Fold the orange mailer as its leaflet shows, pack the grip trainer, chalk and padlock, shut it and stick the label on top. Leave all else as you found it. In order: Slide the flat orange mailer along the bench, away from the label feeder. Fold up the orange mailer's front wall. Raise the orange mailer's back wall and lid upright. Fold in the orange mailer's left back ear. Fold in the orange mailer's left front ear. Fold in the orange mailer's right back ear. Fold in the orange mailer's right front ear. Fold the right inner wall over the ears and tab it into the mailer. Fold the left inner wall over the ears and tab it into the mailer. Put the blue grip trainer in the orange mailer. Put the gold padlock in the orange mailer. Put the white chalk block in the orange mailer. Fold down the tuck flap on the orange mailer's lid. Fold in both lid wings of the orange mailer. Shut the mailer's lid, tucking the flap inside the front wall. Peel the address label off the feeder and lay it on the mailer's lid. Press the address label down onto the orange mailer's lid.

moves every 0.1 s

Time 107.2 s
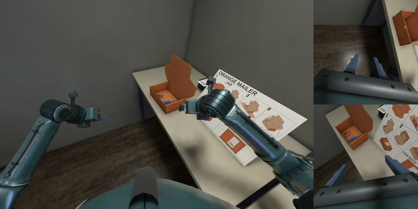C543 R542597347499575566600499502110e599594278 L433616347520582554597476500039e401602252 E496543

R544482514499492499500
R544481514499492499500
R543482514499492499500
R544482514499492499500
R544482515499493499500
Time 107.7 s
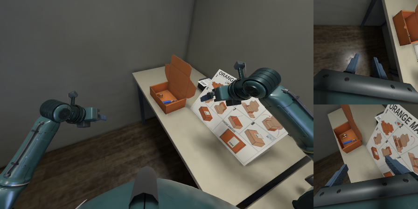C543 R565588354491576564599497517110e615582272 L433616347520582554597476500039e401602252 E496543

R544481514499493499500
R544481514499492499500
R544481514499492499500
R544482514499492498500
R544481514499492498500
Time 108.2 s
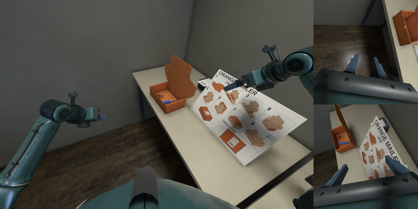C543 R588578362484578560595496531110e623572269 L433616347520582554597476500039e401602252 E496543

R544482514498493499500
R544482514499493499500
R544482514499492498500
R544481514499492498500
R544482514499492499500
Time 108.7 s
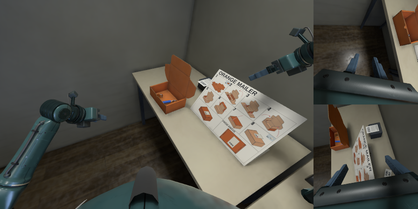C543 R612568370477580556590495544110e623563276 L433616347520582554597476500039e401602252 E496543

R544484514499493499500
R543493510499495498500
R541504504
R537522497500502499500
R533535491501506500500
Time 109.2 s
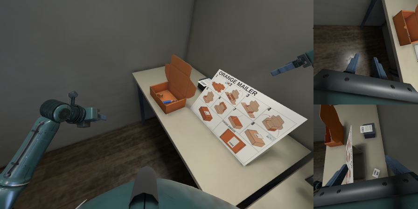C543 R633567374474581553586494550110e620556283 L433616347520582554597476500039e401602252 E496543

R529542488501507501500
R528541487501507501500
R527541487501507501500
R527541487501507501500
R525543487501507501500
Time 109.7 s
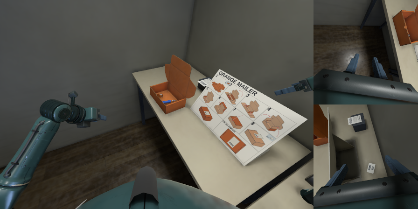C543 R648589367479579557592496539110e625564272 L433616347520582554597476500039e401602252 E496543

R523543487501508501500
R516545486501510501500
R508547486501511501500
R503549486501512502500
R501548486502513502500
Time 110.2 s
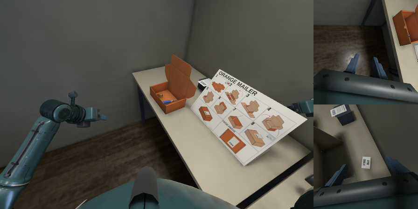C543 R655613360488578562598497522110e625573260 L433616347520582554597476500039e401602252 E496543

R500549485502513502500
R500547485502513501500e496518479
R500542487501511501500
R500533490501509501500
R501519495
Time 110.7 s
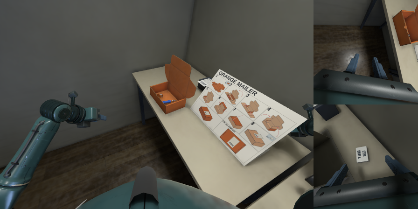C543 R655636353500575566600500501110e622582251 L433616347520582554597476500039e401602252 E496543

R500507498
R500500500500500500500
hold
hold
hold
R501508506
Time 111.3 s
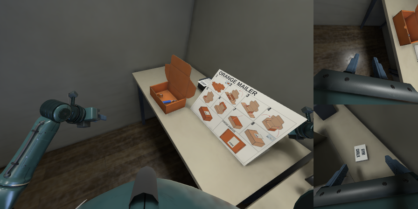C543 R656637353500575566600500500110e622583250 L433616347520582554597476500039e401602252 E496543

R501516513500499500500
R501521518501499500500
R501521519501499500500
R500518517
R500515514
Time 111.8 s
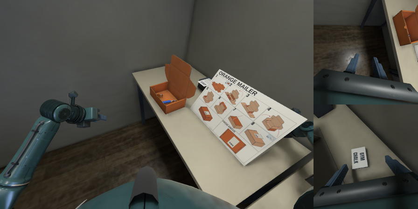C543 R656647362499574567600500501110e615587264 L433616347520582554597476501039e401602252 E496543

R501513512
R501512511
R500507507
hold
hold
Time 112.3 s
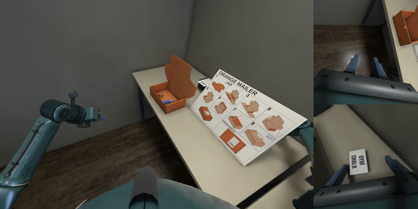C543 R656651366499575567600500501110e611585275 L433616347520582554597476500039e401602252 E496543

R500500500500500500497
hold
hold
R500500500500500500497
hold
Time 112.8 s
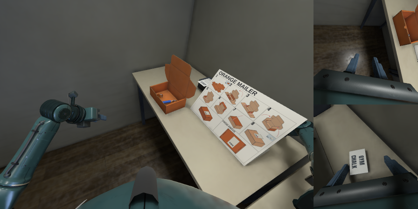C543 R656651366499575567600500501104e611585275 L433616347520582554597476500039e401602252 E496543

R500500500500500500497
hold
R500500500500500500497
hold
R500500500500500500497
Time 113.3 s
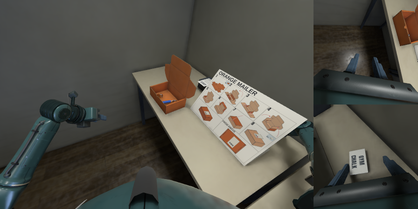C543 R656651366499575567600500501095e611585275 L433616347520582554597476500039e401602252 E496543

hold
R500500500500500500497
hold
R500500500500500500497
hold
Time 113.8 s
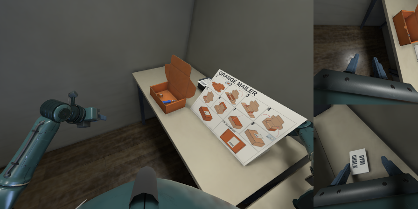C543 R656651366499574567600500501089e611585275 L433616347520582554597476500039e401602252 E496543

R500500500500500500497
hold
R500500499500500500497
hold
R500500500500500500497
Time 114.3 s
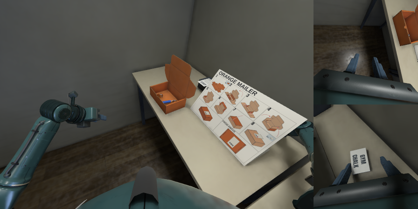C543 R656651365499575567600500501080e611585274 L433616347520582554597476500039e401602252 E496543

hold
R500500500500500500497
hold
R500500500500500500497
hold
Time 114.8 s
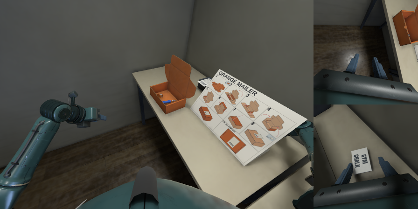C543 R656651365499574567600500501074e611585274 L433616347520582554597476500039e401602252 E496543

R500500500500500500497
hold
R500500500500500500497
hold
R500500500500500500497
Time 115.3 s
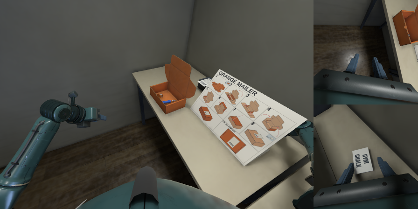C543 R656651365499574567600500501065e611585274 L433616347520582554597476500039e401602252 E496543

hold
R500500500500500500497
hold
R500500500500500500497
hold
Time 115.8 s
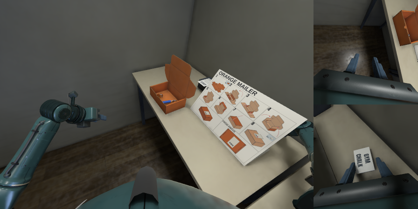C543 R656651365499574567600500501059e611585274 L433616347520582554597476500039e401602252 E496543

R500500500500500500497
hold
R500500500500500500497
hold
R500500500500500500497
